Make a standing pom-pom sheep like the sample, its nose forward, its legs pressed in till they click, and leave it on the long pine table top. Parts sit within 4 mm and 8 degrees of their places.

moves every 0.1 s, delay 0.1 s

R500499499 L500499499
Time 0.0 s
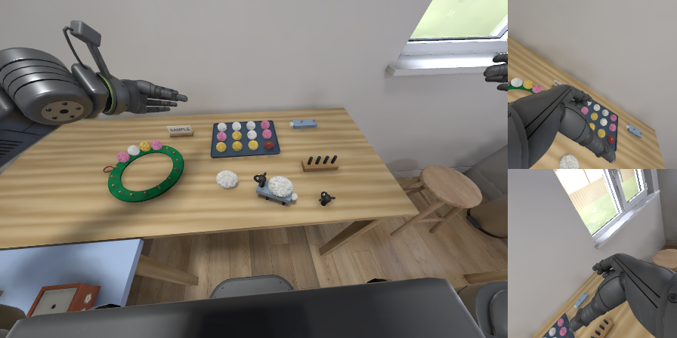C552 R589526311438537569577512563081t513490603i518589604m503590605r489590602l476588586e622543203 L457552337583540538552466422081t513510603i518411604m503411605r489410602l476412586e378555259

Lm500501500
Li498500500m500516499r500509501l500502501
Li497500500m500537488r500536496l502520506
Li496500500m501546468r502553473l505545497
Li497500500m502534464r502543457l506551473
Lm501514474r502519463l503531461
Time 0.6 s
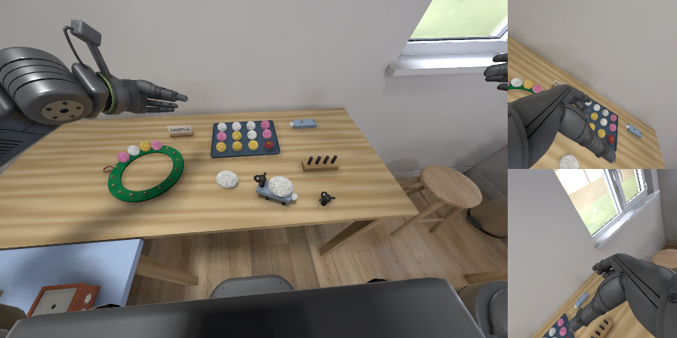C552 R589526311438537569577512563081t513490603i518589604m503590605r489590602l476588586e622543203 L457551337583540538552466422062t513510603i514411604m504460576r491464577l481459582e378555259

Ll501509472
Lm500501494l500499487
Lr500499496l501499495
Rm500499500
Ri498500500m500484499r500491501l500498501
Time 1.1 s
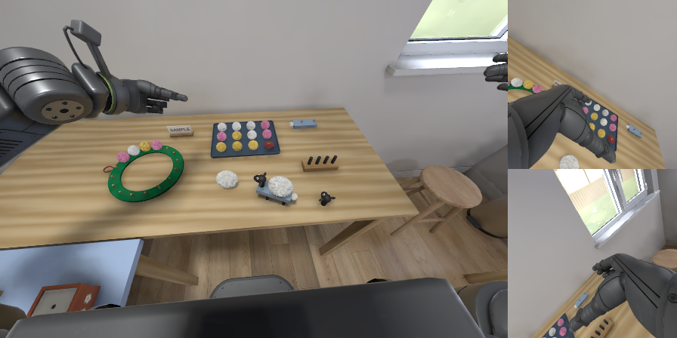C552 R589526311438537569577512563081t513490603i518589604m503590605r489590602l476588586e622543203 L457551337583540538552466422061t513511603i513411604m505464563r491467557l482467551e378555259

Ri496500500m500463488r500464495l502480506
Ri496500500m501454468r502447472l505455497
Rm502466464r502458456l506449473
Rm501485474r502482464l503469461
Rm501496489l502491469
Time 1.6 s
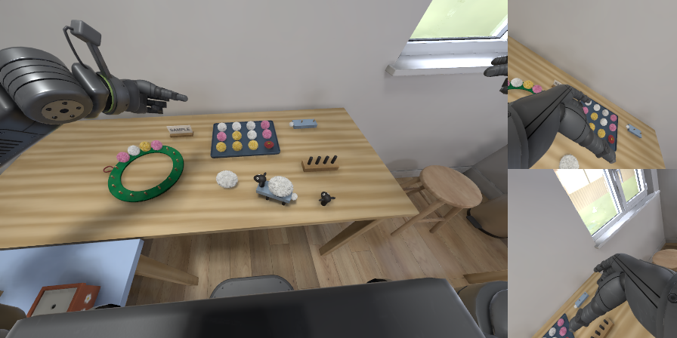C552 R589526311438537569577512563061t513490603i514588604m505538572r491534567l482534572e622543203 L457551337583540538552466422061t513511603i513411604m505464563r491466556l482467550e378555259

Rm500499494l500500489
Rr500500496l501500496
R499500499500499499500r500500498
R497502501500497497500r500500498
R493506506500493492500l500501499
